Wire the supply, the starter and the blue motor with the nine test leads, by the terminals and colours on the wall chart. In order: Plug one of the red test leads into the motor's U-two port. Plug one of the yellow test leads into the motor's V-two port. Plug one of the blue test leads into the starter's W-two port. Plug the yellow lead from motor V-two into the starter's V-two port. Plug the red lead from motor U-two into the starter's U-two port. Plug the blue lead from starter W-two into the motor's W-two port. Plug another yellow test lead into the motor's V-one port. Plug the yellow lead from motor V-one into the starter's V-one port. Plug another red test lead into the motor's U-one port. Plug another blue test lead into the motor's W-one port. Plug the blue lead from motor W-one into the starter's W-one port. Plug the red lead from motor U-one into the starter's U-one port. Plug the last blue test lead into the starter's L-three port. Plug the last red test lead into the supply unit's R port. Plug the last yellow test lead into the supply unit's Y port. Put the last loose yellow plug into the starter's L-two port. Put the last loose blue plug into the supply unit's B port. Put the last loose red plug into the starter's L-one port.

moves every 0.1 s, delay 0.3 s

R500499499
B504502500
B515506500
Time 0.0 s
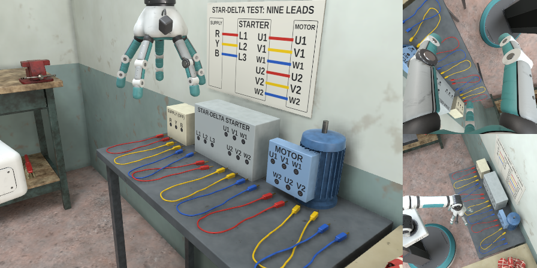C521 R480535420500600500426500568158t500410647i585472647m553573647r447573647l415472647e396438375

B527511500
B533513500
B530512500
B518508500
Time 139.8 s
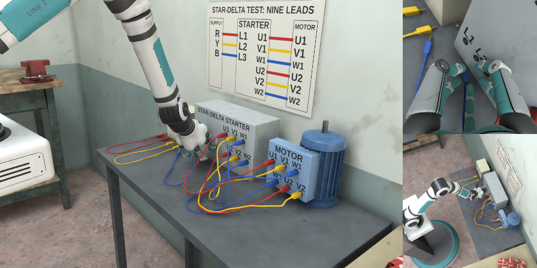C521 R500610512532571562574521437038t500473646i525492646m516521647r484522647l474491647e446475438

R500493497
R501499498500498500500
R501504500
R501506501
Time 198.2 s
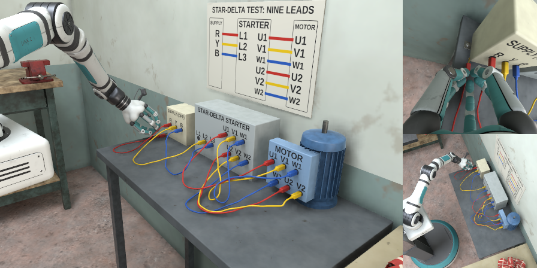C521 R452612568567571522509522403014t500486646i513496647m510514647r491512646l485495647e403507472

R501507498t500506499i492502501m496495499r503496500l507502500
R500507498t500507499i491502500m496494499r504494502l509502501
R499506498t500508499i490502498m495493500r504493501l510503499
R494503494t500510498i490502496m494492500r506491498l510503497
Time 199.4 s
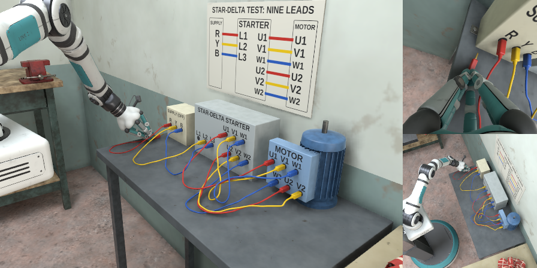C521 R446617562562574525514521403003t500491651i508498651m508509652r497508651l493498651e401502471

R485501485i455514460
R486501486
R487502488
R492502492
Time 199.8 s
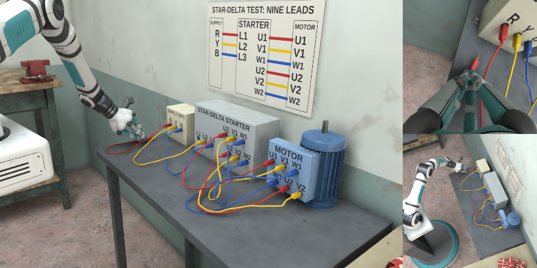C521 R440618557562574525514521403001t500492651i507498651m508508652r498507650l494499650e398498470

R497501495
hold
hold
hold
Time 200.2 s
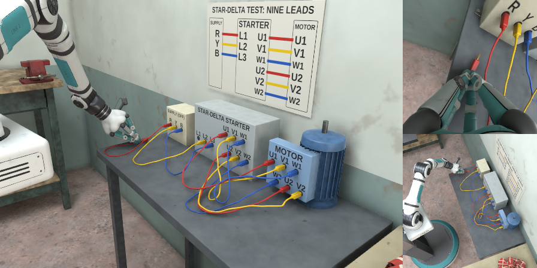C521 R435618553562574525514521403001t500492651i507498651m508508652r498507650l494499650e396495469

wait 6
R500495498t500536474i455514461m470462460r525461461l544513462
R501488499t500526483i466511473m477472474r518470473l534510473
R503485502501498499500t500505492i490502489m492491490r504490489l510502490
R504487504501495498500t500485497i515494497m506510495r488511497l485494498
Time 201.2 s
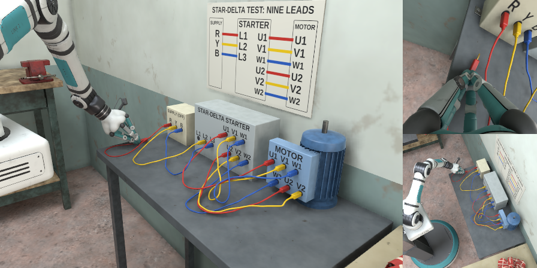C521 R435618553562574525514521403001t500492651i507498651m508508652r498507650l494499650e396495469

R505489506501494498500t500484497i518493498m508512495r488513496l482493498
R507491507501495498500t500485500i519494500m508512497r488514499l480493500
R509495506501497499500t500491500i511497500r492510500l489496499
R509498505t500496499
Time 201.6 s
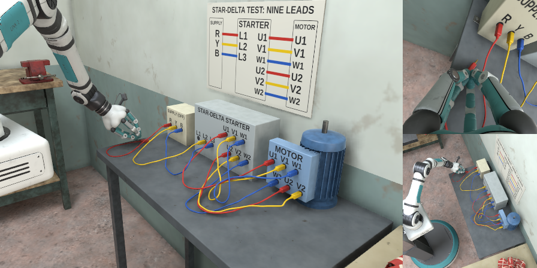C521 R436613555562573528519521404010t500486647i511496647m509511648r494510647l489496648e396492468

Rm501502500
R502499500m500501500
R500499499
hold
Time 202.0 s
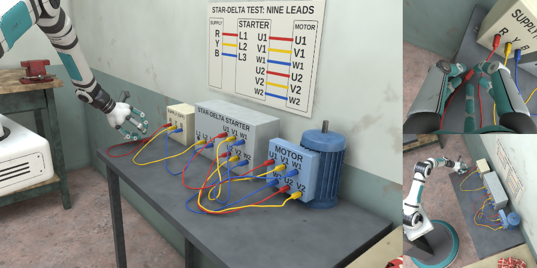C521 R439611558562572531523521405037t500474647i525492647m516521647r484521647l475491647e398491467

hold
hold
hold
R504501500500507500500
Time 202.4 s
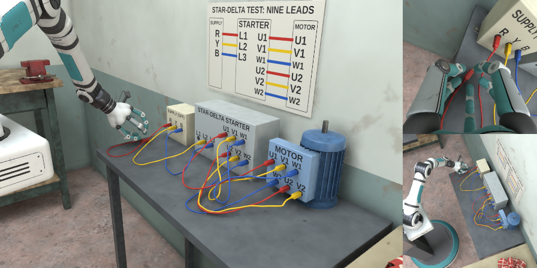C521 R439611558562572531523522405038t500473646i525492647m516522647r484522647l475491647e398492468

R507504501500514500500
R508506502500516500500
R507507500500513500500
R506508499500508500500
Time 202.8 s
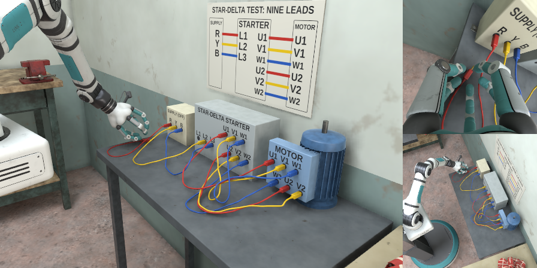C521 R441612558564572527516522404038t500473646i525492647m516522647r484522647l475491647e398493468

R504509498t500501500i497501500m499499500r501499500l502501500
R502506498i498500499
R501503498t500506497i490503495m494492496r504493496l508504496
R501503498t500515493i479507488m487482489r511484490l519508489
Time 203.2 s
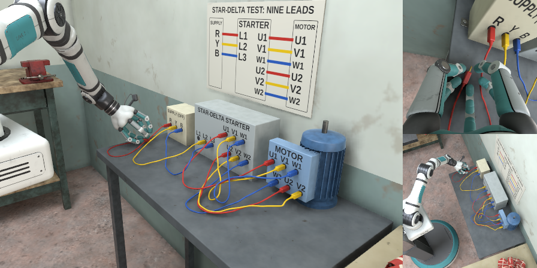C521 R443616558567572516500521402038t500473646i525492647m516522647r484522646l475491647e398502471

Rt500517492i477507487m486480487r512481488l521508487
R501500499t500518490i476508484m485479483r514478484l524510483
R500500499t500511493i485506489m490487488l518511486
Rt500511493i486506489m489486487r509480485l520513484
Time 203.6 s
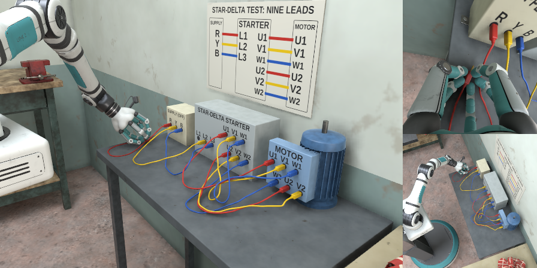C521 R444617558567572516500521402016t500483642i512496640m508511641r493515642l486492642e399504472

Rt500512491i485506487m488484485r510479483l521514482
hold
R500497499t500507495i491504493m492489491r506484489l516511488
R499491498t500504497i494503496m493492493r504486491l512510490
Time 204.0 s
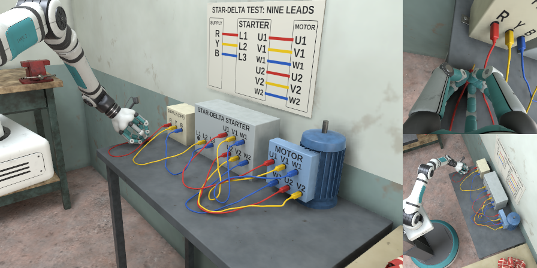C521 R444618558567572516500521402008t500488640i505497637m506508639r496513641l489491641e399504472

R497484498
R496482498t500505497
R497484498t500507496i492504494m492490492r505485490l514511489
R499490498t500510494i489505491m490488489r507482487l517512486
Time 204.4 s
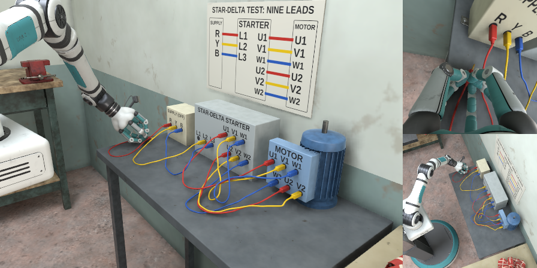C521 R443616558567572516500521402009t500487640i505497637m506508639r496513641l489491641e399503471

Rt500512492i487506489m489485486r509480484l520513483
Rt500513492i485506488m488484485r510478483l521514482
hold
R500497498t500507496i491504494m491489491r506483489l515511488
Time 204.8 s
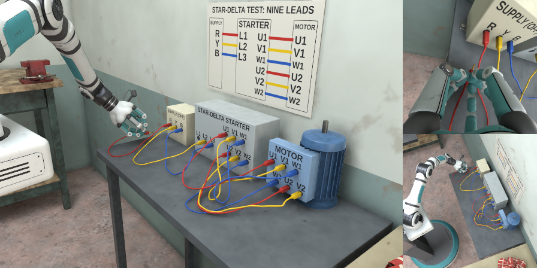C521 R442611558567572516500521402008t500487640i505497637m506508639r496513641l489491641e398498470

R501487497500498500500t500505497i495503496m493492493r504486491l512510490
R503476495500496500500
R513469487500494500500
R523470477500493500500i494503496
R533481470500492500500m493491493l513510490
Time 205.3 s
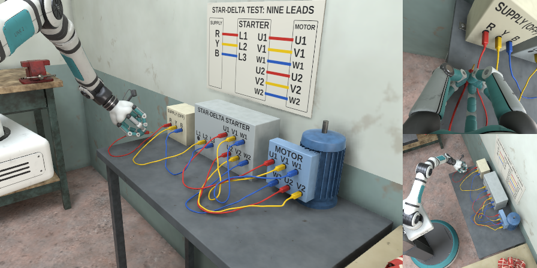C521 R443609557567572517502521402008t500488641i504498637m506508639r496513641l489491641e398497469

R538493466500492500500t500506496i493503495m493491492r505485490
R540499465500492500500t500507495m492490491l514511489
R540499464500491500500
R540499464500491500500
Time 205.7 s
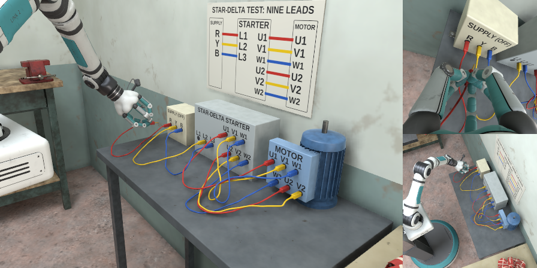C521 R451598549565572524512521403009t500487641i505497637m506508639r496513641l489491641e403481462

R540501464500492501500
R538505465500492501500t500509494i490505492m490488489r507482487l517512486
R535509468500492500500t500511492i487505489m489485486r509479484l520513483
R528510481500495500500t500512491i486506487m488484484r510478482l521513481
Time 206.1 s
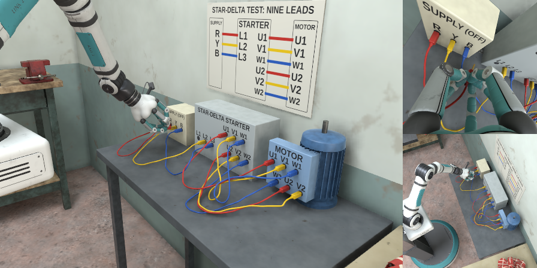C521 R469598535561572532524521405009t500487640i505497637m506508639r496513641l489491641e414472454

R520509493500498500500i486506488
R510505499t500507495i492504494m491489490r506483488l515511487
Rt500505497i495502497m493492493r504486491l512510490
R500499499
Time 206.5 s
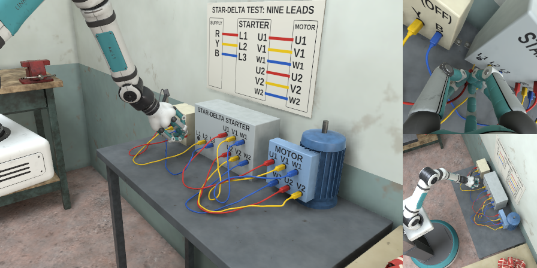C521 R484602523557573538534521408008t500488640i504498636m506508639r496513641l489491641e425472449

Rt500506497i494503496m492490492r505485490l514511489
Rt500509494i490504493m490488489r507482487l517512486
Rt500512492i488505490m489485486r509479484l520513483
Rt500513491i486506488m488484484r510478482l521513481
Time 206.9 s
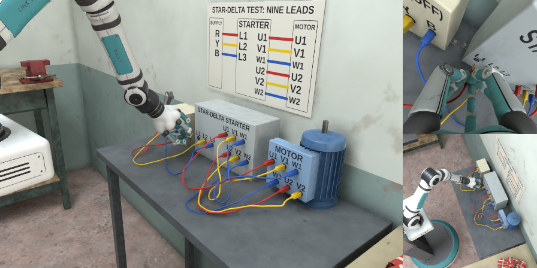C521 R486603523557573538534521408009t500487640i504497637m506508639r496513641l489491641e426472449

hold
R504499500501499499500t500509495i490504493m490487489r507482487l517512486
R508500503501499498500t500505497i496502497m493492493r504486491l512510490
R508501504
R505503502
R503503500t500506496i494503496m493491492r505485490l513510490
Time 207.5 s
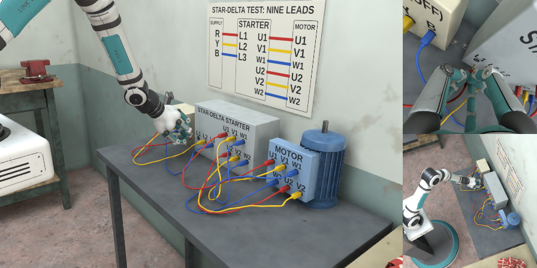C521 R486603524557572539535521409008t500488640i504498636m506508639r496513641l489491641e426472449

R503503498t500509494i491504493m491488489r507482487l516512486
R503501499t500511492i488505490m489485486r509480484l519513483
R503499500t500513491i487506488m488484484r510478482l521513481
R504498502i487505489m488484485
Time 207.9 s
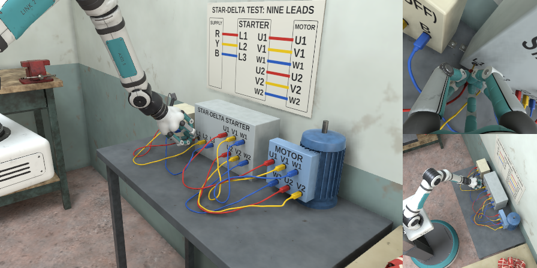C521 R489605525558571539535521409009t500487640i504498636m506508639r496513641l489491641e428475450

R507499504501500500500t500509495i491504494m490487489r507482487l517512486
R510499506t500505497i495503497m493491493r504485491l513510490
R512499507t500508495i492503495m491488490r507483488l516512487
R510498506t500511493i489504492m489485487r509480485l520513484
